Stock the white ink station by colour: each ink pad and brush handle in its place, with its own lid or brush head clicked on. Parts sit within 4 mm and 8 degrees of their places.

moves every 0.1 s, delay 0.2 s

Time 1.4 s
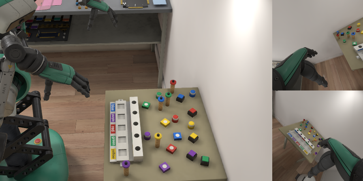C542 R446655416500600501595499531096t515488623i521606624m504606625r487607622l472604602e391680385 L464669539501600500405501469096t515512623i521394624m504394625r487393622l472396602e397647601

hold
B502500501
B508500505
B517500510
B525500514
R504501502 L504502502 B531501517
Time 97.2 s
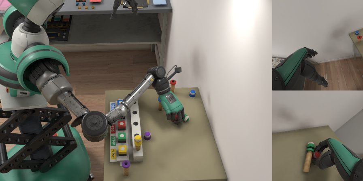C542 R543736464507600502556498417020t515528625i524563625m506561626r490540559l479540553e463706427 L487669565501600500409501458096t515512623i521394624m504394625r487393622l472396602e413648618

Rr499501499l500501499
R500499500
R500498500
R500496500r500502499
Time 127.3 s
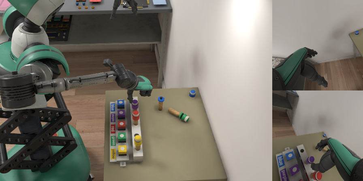C542 R505707470497599509578497562054t514512624i524582625m506581625r490540562l478540556e414646410 L487668565501600500409501457096t515512623i521394624m504394625r487393622l472396602e413648618

R539502521502530499500r500500502e535469533
R539503521502530499500r500500502l500500502e537470539
R539503522502530499500e539475542
R539505522502530498500e542485540
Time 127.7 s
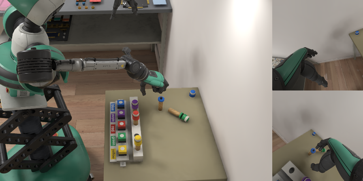C542 R520707478500599512597497525055t515511624i524582626m506581625r490540565l479540558e427634421 L487669565501600500409501457096t515512623i521394624m504394625r487393622l472396602e413648618

R539507522502530498500e544498534
R540507521502531498500e546507530
R540509521501531497500e548515531
R540510521501530497500e547520533
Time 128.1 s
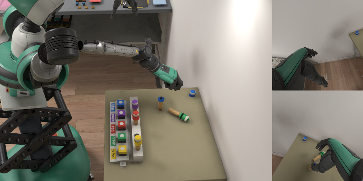C542 R537709488507599514598496482055t515511624i524582626m506581625r490540566l478539559e445628437 L487669565501600500409501457096t515512623i521394624m504394625r487393622l472396602e413648618

R540513521501530497500e546526537
R540515521501530497500e544532541
R537521522501527497500e542542538
R532525520501524498500e537552529
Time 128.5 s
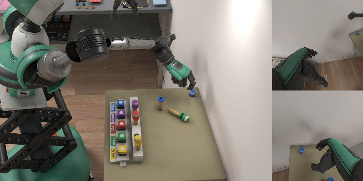C542 R554714498515598511580494441055t515511624i524582626m506581625r490540566l478539559e464636452 L487669565501600500409501457096t515512623i521394624m504394625r487393622l472396602e413648618

R521525512500517498500e527547519
R511522506500510499500e516535510
R504514503e509520503
R501508501e502510498
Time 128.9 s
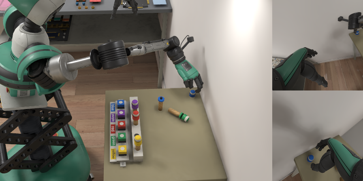C542 R566724504519598506558493419055t515511624i524582626m506581625r490540566l478539559e480655465 L487669565501600500409501457096t515512623i521394624m504394625r487393622l472396602e413648618

hold
hold
R500500500
hold
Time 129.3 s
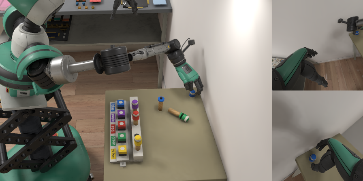C542 R566727505520598506557493418055t515511624i524582626m506581625r490540566l478539559e482661466 L487669565501600500409501458096t515512623i521394624m504394625r487393622l472396602e413648618

Rt500503500i500497500m500498500
R501505500t500505500i500495500m500496500
R501511500501501499500i500495500m500496500
R501515500t500505500i500495500m500496500
R500515499t500504500i500494500m500496500
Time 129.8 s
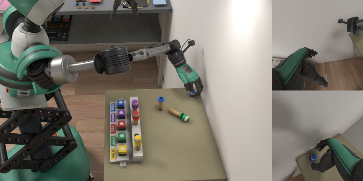C542 R567729505520598506557494418049t515515624i524578626m506579625r490540566l478539559e482662466 L487669565501600500409501458096t515512623i521394624m504394625r487393622l472396602e413648618

R500512500t500504500i500494500m500496500
R499508500t500504500i500494500m500496501
Rt500504500i500494500m500496501
Rt500504500i500494500m500495500
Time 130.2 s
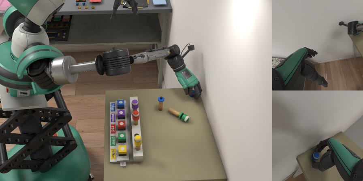C542 R567735505521598507556494417038t515519624i524571626m506574625r490540566l478539559e483664467 L487669565501600500409501458096t515512623i521394624m504394625r487393622l472396602e413648618

Rt500504500i500494500m500494500
Rt500504500i500494500m500494500
Rt500505500i500494500m500495500
Rt500501500i500498500m500494500
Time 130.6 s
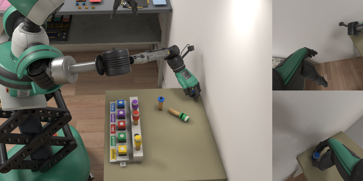C542 R567735505521598507556494417029t515523624i524565626m506569625r490540566l478539559e483664467 L487669565501600500409501458096t515512623i521394624m504394625r487393622l472396602e413648618

Rm500494500
Rm500494500
Rt500506499i499495499m500498499
Rt501515497i499492498m500496498r500500498l501500499
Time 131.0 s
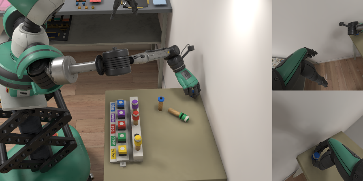C542 R567735505521598507556494417024t515523625i524562626m506561626r490540566l478539559e483664467 L487669565501600500409501458096t515512623i521394624m504394625r487393622l472396602e413648618

Rt501519495i498490497m500495496r500500497l501500497
R500499500m500494497
R500497500t502518496i498489497m500492497r500500497
R500493500r500500497l500500498
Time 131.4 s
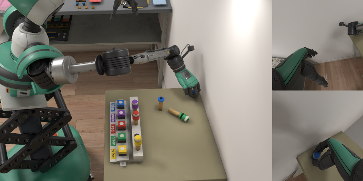C542 R567735505521598507556494417021t515525624i524561626m506561625r490540564l479540557e483664467 L487669565501600500409501458096t515512623i521394624m504394625r487393622l472396602e413648618

R499489499500499500500t502519495i498489496l501501498
R495481496500496500500i498489496r500500497l501501498
R489474493500492500500t502520494l500501498
R479469486500485500500m499492496r500501497l500500498
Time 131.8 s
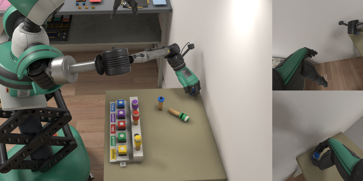C542 R567732505520598507557494418021t514525625i524561626m507560625r491540561l479540555e482663466 L487669565501600500409501458096t515512623i521394624m504394625r487393622l472396602e413648618

R470470480500477500500t503522494i498488496m499491496l500500498
R464474477500472501500t503524493i497487495m499490495l500501498
R461480476500470501500r499501499
R461486476500469501500m500491496r499501499
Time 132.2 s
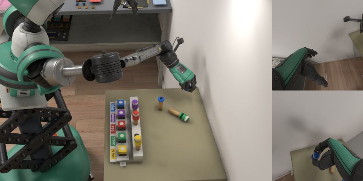C542 R557720498519598511576493436020t514525624i525561626m506560625r491541558l479541552e476656449 L487669565501600500409500458096t515512623i521394624m504394625r487393622l472396602e413648618

R461490477500469500500
R462493478500470500500
R464496479500472500500r500502499
R471499482500477500500
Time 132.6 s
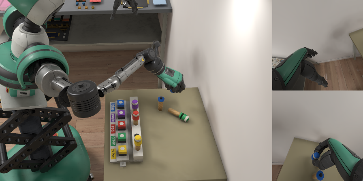C542 R542714489513598517595493470020t514525625i524561626m506560625r490541557l478542551e459665420 L487669565501600500409500458096t515512623i521394624m504394625r487393622l472396602e413648618

R480502486500483501500
R489504492499490501500
R496505497
R499504499e498499499
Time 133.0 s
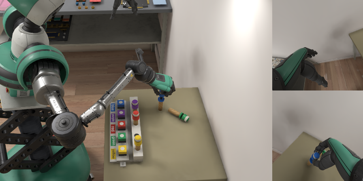C542 R529714481507598521600492506020t514525625i524561626m506560625r490543556l478542551e446689409 L487669565501600500409501458096t515512623i521394624m504394625r487393622l472396602e413648618

Re499496499
hold
hold
R501501500501500502500t504527491i498485495m500490496
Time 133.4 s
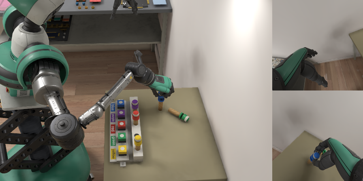C542 R529715480506598520599492507020t514525625i524561626m506560625r490543556l478542551e444691408 L487668565501600500409501458096t515512623i521394624m504394625r487393622l472396602e413647618

R502503500t504530489i497484494m500489495
R502506500501501501500m499488495
R500508500
R499511499i497483493
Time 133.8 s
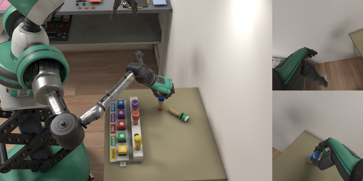C542 R529716480504598521600494507020t515526624i524561626m507560625r490543556l478542551e444690408 L487669565501600500409501458096t515512623i521394624m504394625r487393622l472396602e413648618

R499514499
R499513499
R500512499
hold
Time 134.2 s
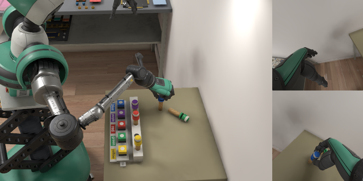C542 R529718480505597522600493506019t515527624i524562626m505560625r490543556l478542551e444691408 L486668565501600500409501458096t515512623i521394624m504394625r487393622l472396602e413648618

hold
R500516499499500502500t503532488i496481493m500486493
R500520498t503534486i496479492m500485492
R499520498t503535486
Rt503535486
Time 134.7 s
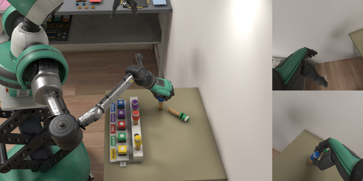C542 R529719480505597522600493506019t515527624i524562626m505559625r490543556l478542551e444691408 L486668565501600500409501458096t515512623i521394624m504394625r487393622l472396602e413648618

R500515499
hold
R500514499t503532487i496480492m501486493
R500507500t502529489i496481493m501487494
R501499501t502527491i497482494m500488495
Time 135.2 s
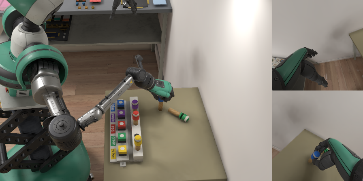C542 R529720480506598522600493506019t516528624i525562626m505560624r490543556l478542551e443692408 L486668565501600500409501458096t515512623i521394624m504394625r487393622l472396602e413648618

R500492502500498501500t501525492i497483494m499488495
R496485502500496500500t501522493i497485495m499489495
R486479502500491500500t502518495i497487496m500491496
R475478503500484500500
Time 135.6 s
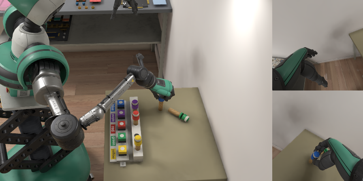C542 R529719480504598521600495507019t516527624i525562626m506560625r490543556l478542551e444691408 L487669565501600500409501458096t515512623i521394624m504394625r487393622l472396602e413648618

R467481504500477500500
R462485504500472500500t503522494i497486496m500490496
R459490505500470500500t503523493i496486495
R460495505500472500500e488517500
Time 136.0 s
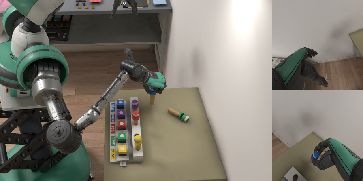C542 R520711481499598521596494529020t515526624i525562626m506560625r490543556l478542551e441697408 L487668565501600500409501458096t515512623i521394624m504394625r487393622l472396602e413648618

R468499504500477500500m500490495
R478502503500483501500
R488503502500491501500
R495505500500497501500
